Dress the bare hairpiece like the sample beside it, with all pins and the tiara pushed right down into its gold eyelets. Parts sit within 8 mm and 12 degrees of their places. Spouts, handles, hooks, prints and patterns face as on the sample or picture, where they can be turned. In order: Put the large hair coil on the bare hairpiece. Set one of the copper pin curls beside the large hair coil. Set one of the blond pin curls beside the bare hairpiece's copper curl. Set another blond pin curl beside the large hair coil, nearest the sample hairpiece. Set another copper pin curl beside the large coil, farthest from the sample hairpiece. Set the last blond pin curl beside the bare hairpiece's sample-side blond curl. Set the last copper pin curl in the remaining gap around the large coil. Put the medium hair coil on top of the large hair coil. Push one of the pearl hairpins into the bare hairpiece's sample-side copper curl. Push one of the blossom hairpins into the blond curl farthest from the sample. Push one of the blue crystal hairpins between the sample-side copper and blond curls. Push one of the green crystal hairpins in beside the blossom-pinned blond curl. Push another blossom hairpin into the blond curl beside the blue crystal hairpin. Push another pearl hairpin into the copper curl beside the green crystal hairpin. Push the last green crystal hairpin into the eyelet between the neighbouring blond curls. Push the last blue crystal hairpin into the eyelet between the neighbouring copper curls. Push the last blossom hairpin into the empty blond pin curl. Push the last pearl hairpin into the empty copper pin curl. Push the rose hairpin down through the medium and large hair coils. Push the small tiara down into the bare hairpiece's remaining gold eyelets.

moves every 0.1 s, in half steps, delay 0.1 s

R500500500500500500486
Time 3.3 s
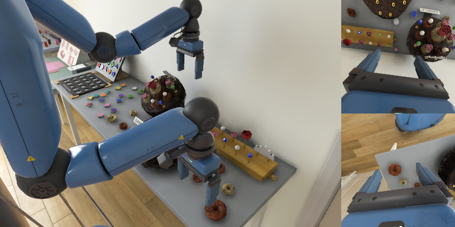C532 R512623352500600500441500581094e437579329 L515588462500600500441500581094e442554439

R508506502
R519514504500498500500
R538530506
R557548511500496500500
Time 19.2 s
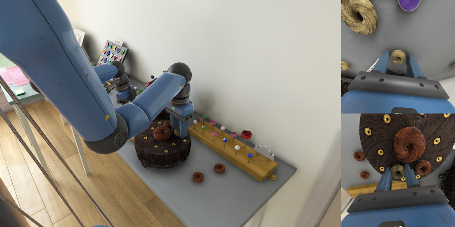C532 R503630421500600500437500578036e460575354 L451651490525596490536500593049e391578432

hold
hold
hold
R500492500 L500494500501498498500
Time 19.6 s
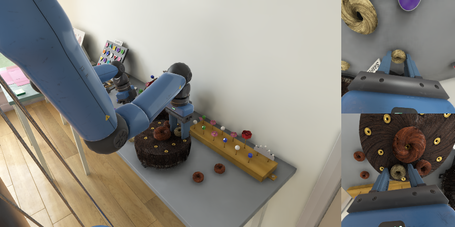C532 R503630421500600500437500578051e460575354 L451651490525596490536500593037e391578432

R500480500 L500482500501494498500
R509468493 L500470500500488500500
R523460481 L501460498500478500500
R544470466 L503456495500470500500
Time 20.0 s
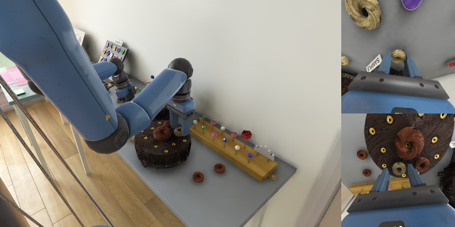C532 R505625420500600500437500578051e460575354 L451647490526596492529500596037e390578431

R567494449 L505456491498466499500
R583510440 L508458486498464499500
R586514437 L512460484500462500500
R584522441 L512464479499464502500
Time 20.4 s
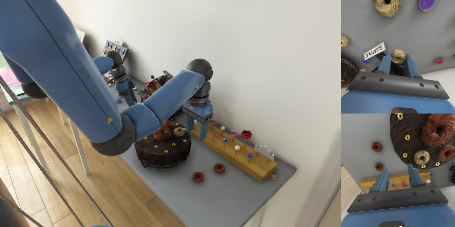C532 R520624409500600501437499578051e464575352 L453637488528596499502500600037e387579426

R578536444 L512468477500464500500
R564554452 L514472473500464500500
R546568467 L516476470500464500500
R526568480 L517480464500464500500
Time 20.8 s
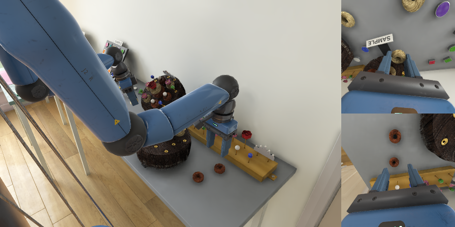C532 R536635397499600501437499578051e472573350 L456630482526596508471500596037e384579421

R510552492 L517484459498464499500
R501530498 L521486457498464499500
R499512502 L520490454500464500500
L522492452500464500500
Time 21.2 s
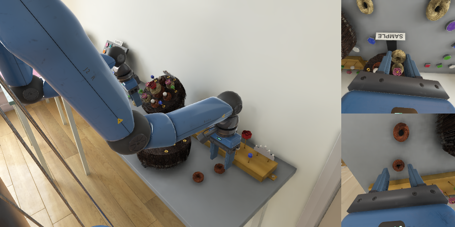C532 R538643396500600500437500578051e473573351 L460627472523596515446500584037e381579419

L523492451500464500500
L523492451498462499500
L523492451498462499500
L523492451500464500500
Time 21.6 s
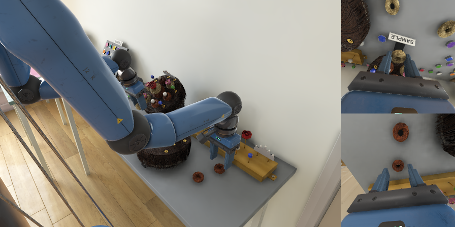C532 R538643396500600500437500578051e473573351 L465625461518596521425500566037e382579419

L523492451500464500500
L523492451498464499500
L523492451498464499500
L523490451500464500500
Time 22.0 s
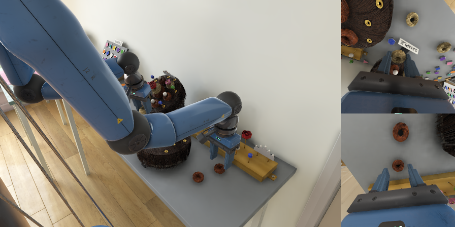C532 R538643396500600500437500578051e473573351 L470623451512596525410500543037e386579420

L521492450500464500500
L523492451500462500500
L521492450498462499500
L520494451498464499500
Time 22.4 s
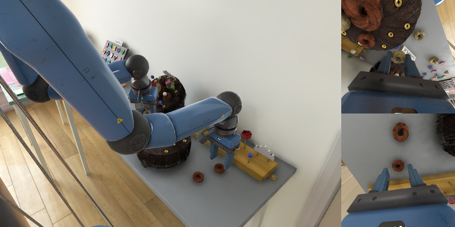C532 R538643396500600500437500578051e473573351 L475622440504596528401500516037e394579420

L518502457500464500500
L512512468499466502500
L507524481497468501500
L502530489498476499500
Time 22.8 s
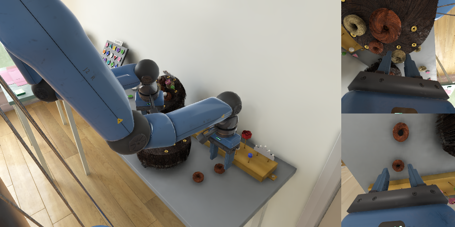C532 R538643396500600500437500578051e473573351 L478624432497596527401499490037e401577419

L500530496500488500500
L500520500500496500500
L500508500
hold
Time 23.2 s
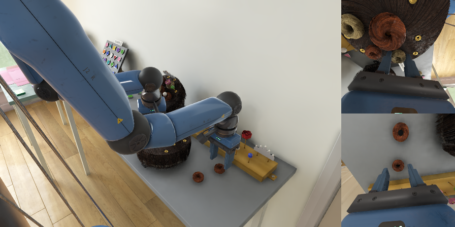C532 R538643396500600500437500578051e473573351 L478629432495596527401500484037e401577418

hold
R500510500 L498500499500500500500
R502522501
R502530501
R500534500
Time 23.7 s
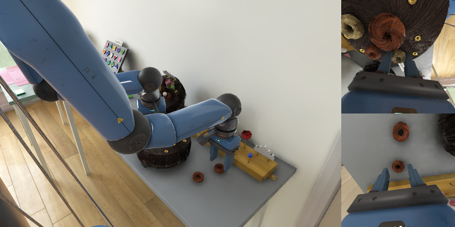C532 R538646396500600500437500578051e474572351 L478629432495596527401500484037e401577418

R500530500
R500522500
R500512500
hold
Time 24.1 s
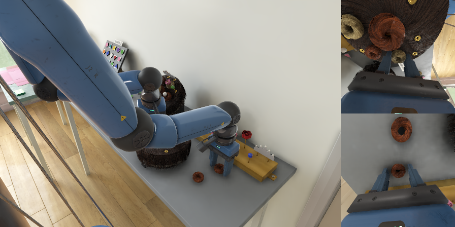C532 R538652396500600500437500578051e475572352 L478629432495596527401500484037e401577418

hold
R500498500500500500480 L500500500500500500515
hold
R500500500
hold
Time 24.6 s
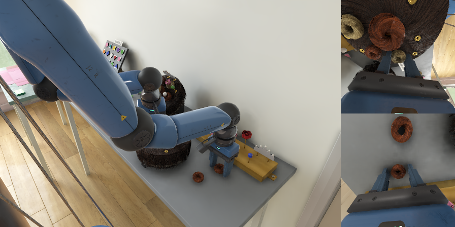C532 R538652396500600500437500578047e475572352 L478629432495596527401500484051e401577418

L500500500
hold
R498498499 L500498500
R498486499500496500495 L500486500
R500472500500492500500 L497474501500502500500
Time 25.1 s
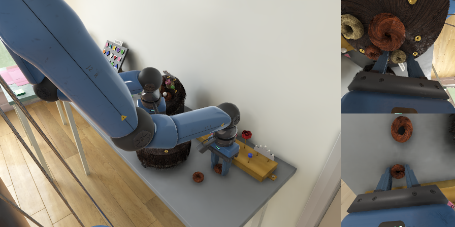C532 R538652396500600500437500578036e475572352 L478629432495596527401500484052e401577418

R496458502498484499500 L487470506496512500500
R492446502498474499500 L473472514492522498500
R482442503500468500500 L453480521491528499500
R474442505499466502500 L440490527488532500500
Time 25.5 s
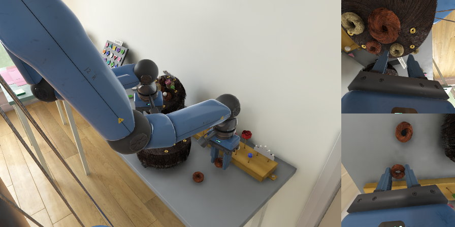C532 R537642396500600500426500567036e471574350 L474622434499597523400500496052e394579419

R466446510499466502500 L440502527487534502500
R461454511500466500500 L446512524489534503500
R453462512500466500500 L455522520489534503500
R445468514499466502500 L463532515489534503500
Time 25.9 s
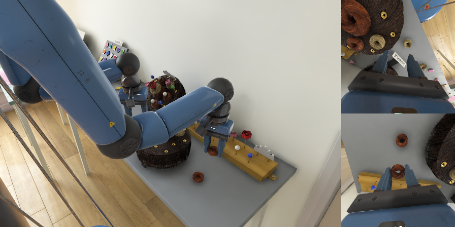C532 R529631398501600500411501545036e465575348 L462623439503599514402500521052e381579419

R437474516499466502500 L469542512489534503500
R431480517500466500500 L476550509490534506500
R429482518500466500500 L483558506490532506500
R428484520502466501500 L489560503491530504500
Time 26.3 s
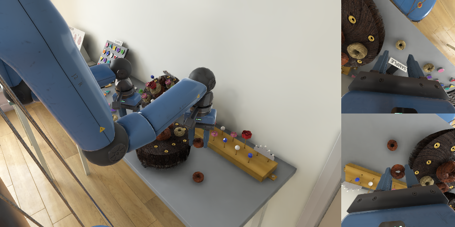C532 R515625402501600500402501521036e458577345 L456633442502600505411500546052e377579418

R429488518501466503500 L496548500493522503500
R435494515499466502500 L498532499496514502500
R453510512500468500500 L500516500
R473526507500474500500
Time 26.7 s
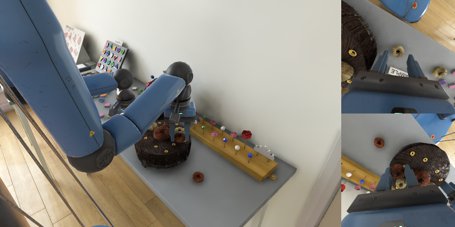C532 R500623406500600500400500495036e453578342 L454643442500600500419500558052e378579418

R489532503502484501500
R497528501502492501500
R500518500
hold
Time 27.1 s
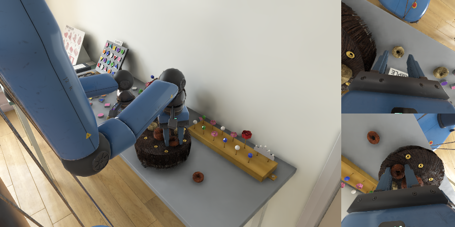C532 R498629406500600500401500484036e452579341 L454643442500600500419500558052e378579418

hold
L500510500
L500522500
L501530498
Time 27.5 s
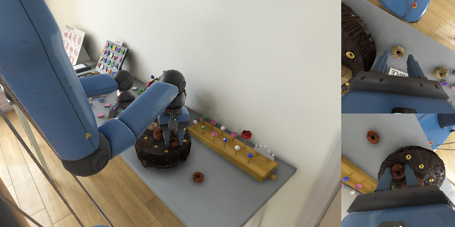C532 R498630406500600500401500483036e452579341 L454645442500600500419500558052e378579418

L501532498
L500530500
L499524502
L500512500
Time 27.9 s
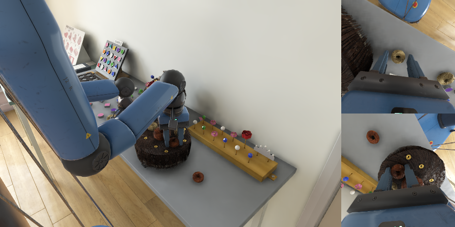C532 R498630406500600500401500483036e452579341 L454651442500600500419500558052e379579418

hold
L502500501
hold
R500500500
hold
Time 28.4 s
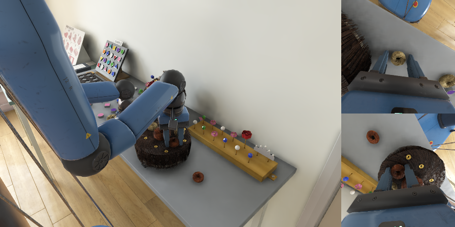C532 R498630406500600500401500483036e452579341 L455652442500600500419500558052e379579418

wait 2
R500500500500500500515 L498498499499502502480
hold
L500500500500500500500
hold
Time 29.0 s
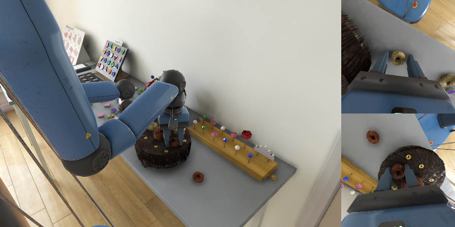C532 R498630406500600500401500483036e452579341 L454652442500600500419500559051e379579418

L500500500
hold
hold
R500490500 L500488500500500500494
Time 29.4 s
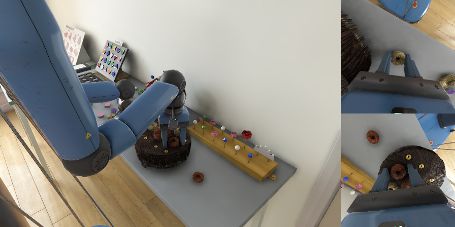C532 R498630406500600500401500484051e452579341 L454652442500600500419500559037e379579418

R501478498500502500500 L500472500500502500500
R502472497500510500500 L500450500500506500500
R504470493500518500500 L501428498500508500500
R515472486500526500500 L507414488500510500500
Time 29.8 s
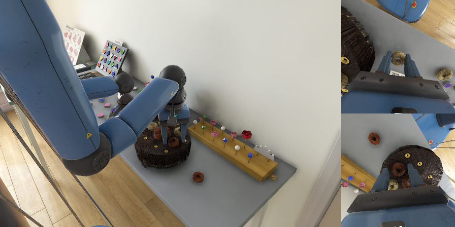C532 R498624406500600500400500491051e452579342 L455642442500600500421500562037e378579418

R526478476500532500500 L516410477502514501500
R534490467500534500500 L530422457501516503500
R540502461498536499500 L543440440499516502500
R541510462498536499500 L553466427499516502500
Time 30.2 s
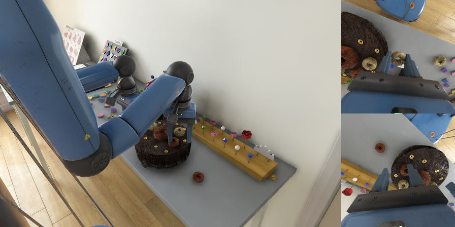C532 R505622399500600500401500516051e453579341 L461625433500600501429499570037e383579419

R539514463500534500500 L557490420498514499500
R532518466500534500500 L550508428498512499500
R529522471500534500500 L540520440498512499500
R526528476500534500500 L524528463
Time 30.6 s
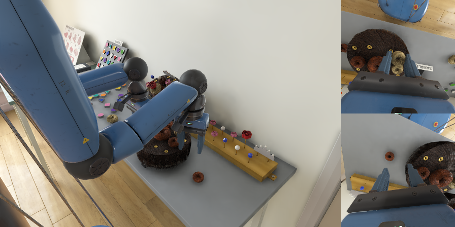C532 R513626392500600500409500541051e454579339 L472626417499600500436499577037e393579419

R522532478500534500500 L508530486
R517538482498534499500 L501520498
R513542487498534499500 L499506502500500500500
R510544492501534498500
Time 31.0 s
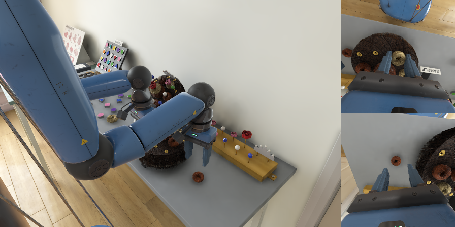C532 R517634388500600499423500564051e454579339 L473630416500600500437500577037e393579419

R508544495501530498500
R503536495500522500500
R501524498500516500500
R500514500
